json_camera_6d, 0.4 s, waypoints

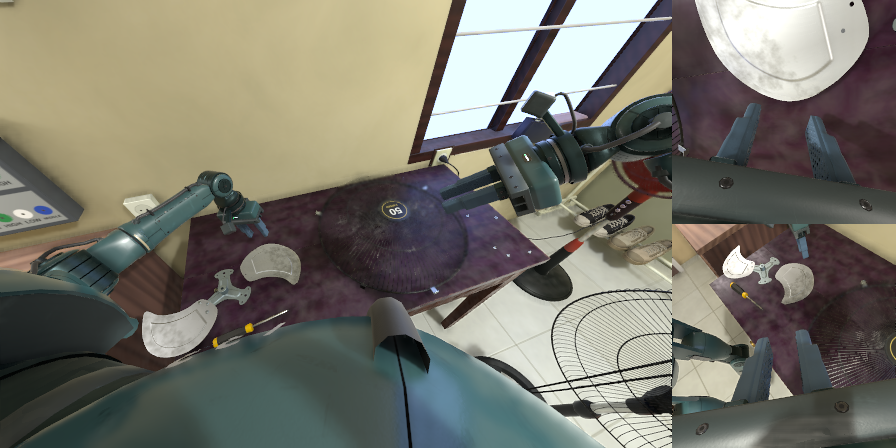R 190 -41 377, -76 31 57, 19 -74 65, 24. L -248 27 716, 22 60 77, -97 7 23, 44. Base. Head 11 49. Camera 1394, 0 -66 -75
{"right": {"position": [0.190, -0.041, 0.377], "rotation": [-0.625, -0.600, -0.500, 0.190, -0.738, 0.648], "gripper": 0.024}, "left": {"position": [-0.248, 0.027, 0.716], "rotation": [-0.085, 0.799, -0.595, -0.971, 0.067, 0.229], "gripper": 0.044}, "base": [0.000, 0.000, 0.000], "head": [0.200, 0.850]}

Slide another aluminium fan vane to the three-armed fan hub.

{"right": {"position": [0.190, -0.041, 0.377], "rotation": [-0.624, -0.600, -0.500, 0.190, -0.738, 0.648], "gripper": 0.023}, "left": {"position": [-0.251, 0.046, 0.724], "rotation": [0.386, 0.647, -0.657, -0.920, 0.317, -0.229], "gripper": 0.044}, "base": [0.000, 0.000, 0.000], "head": [0.201, 0.847]}
